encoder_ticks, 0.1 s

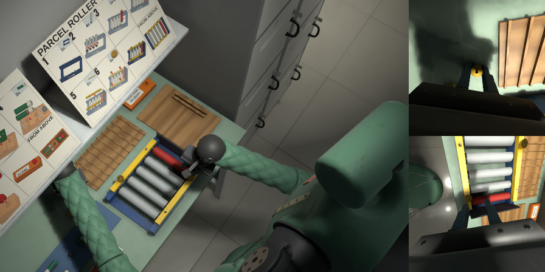R joints 0 4 -34 127 3 -107 110, 509 31 174, 25 17 -95, 93 23 28, 36. L joints 24 25 -24 80 31 -93 2, 797 333 14, 0 0 -100, -26 -97 0, 25. Torso joints 933. Base. Camera 129 505 1742, 25 -35 -90, -75 -66 5
2044,2089,1665,3494,2078,833,3304,36,2326,2333,1773,2956,2406,984,2068,25,933,0,0,2048

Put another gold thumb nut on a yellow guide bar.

2044,2090,1665,3494,2078,833,3304,36,2328,2336,1776,2971,2409,969,2073,14,933,0,0,2048
